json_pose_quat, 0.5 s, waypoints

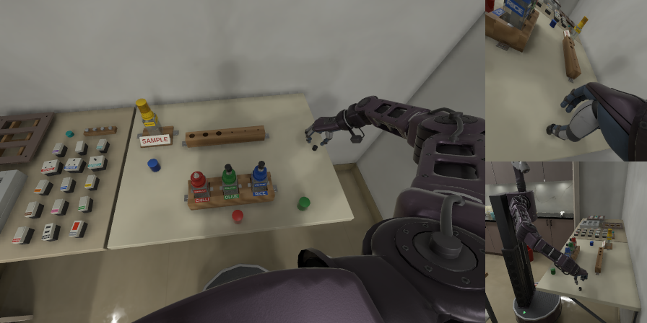R 474 -424 58, 0 1 -100, 66 75 1, 32, tips 13 17 105, 20 62 105, 5 61 105, -8 34 56, -18 33 50. Base. Head -19 58. Camera 116 -26 657, 51 -17 -84, -32 -95 0
{"arm": {"position": [0.474, -0.424, 0.058], "rotation": [0.000, 0.354, 0.935, 0.006], "gripper": 0.032, "thumb": [0.013, 0.017, 0.105], "index": [0.020, 0.062, 0.105], "middle": [0.005, 0.061, 0.105], "ring": [-0.008, 0.034, 0.056], "little": [-0.018, 0.033, 0.050]}, "base": [0.000, 0.000, 0.000], "head": [-0.325, 1.004]}

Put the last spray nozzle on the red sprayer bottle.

{"arm": {"position": [0.477, -0.437, 0.032], "rotation": [0.000, 0.383, 0.924, 0.000], "ring": [-0.008, 0.034, 0.055]}, "head": [-0.323, 1.005]}
